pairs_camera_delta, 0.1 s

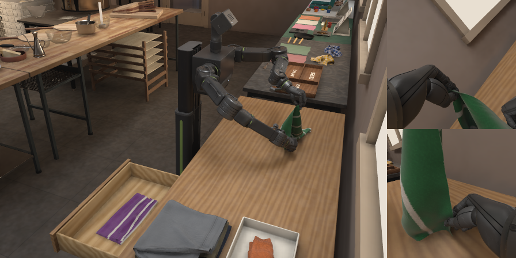R 504 84 1837, -1 30 95, 100 -1 2, 0, tips 14 34 106, 19 43 106, 4 42 105, -11 38 102, -23 40 92. L 547 -112 1745, 33 93 17, -65 9 76, 0, tips 13 -31 103, 18 -39 104, 4 -35 104, -10 -39 103, -24 -40 91. Base. Camera 1836, 1 -87 -49

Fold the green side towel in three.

R: position x=+0 y=-9 z=-12 rotation rx=-8.6 ry=+3.2 rz=-1.7 grip=+1 thumb thumb_x=+4 thumb_y=+36 thumb_z=-20 index index_x=-4 index_y=-21 index_z=-10 middle middle_x=+0 middle_y=-9 middle_z=-5 ring ring_x=+0 ring_y=+0 ring_z=+0 little little_x=+0 little_y=+0 little_z=+0 | L: position x=+9 y=-13 z=+14 rotation rx=+0.1 ry=-0.8 rz=-0.4 thumb thumb_x=+3 thumb_y=-25 thumb_z=-13 index index_x=-4 index_y=+17 index_z=-10 middle middle_x=+1 middle_y=+6 middle_z=-4 ring ring_x=+0 ring_y=+0 ring_z=+0 little little_x=+0 little_y=+0 little_z=+0 | base forward=+0 left=+0 turn_left=+0.0
